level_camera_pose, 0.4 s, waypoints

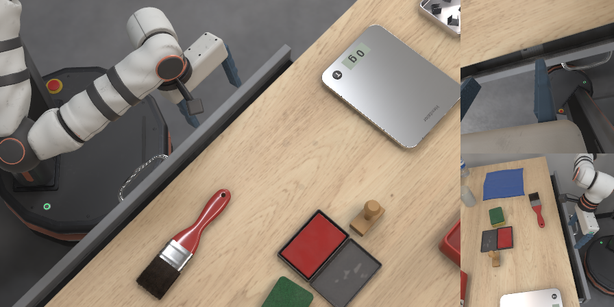R -77 1214 570, 27 93 -25, -68 1 -73, 96. Camera 2182, -1 92 38, 100 1 0
R481804393527593475432501427096

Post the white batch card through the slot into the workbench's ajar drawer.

done
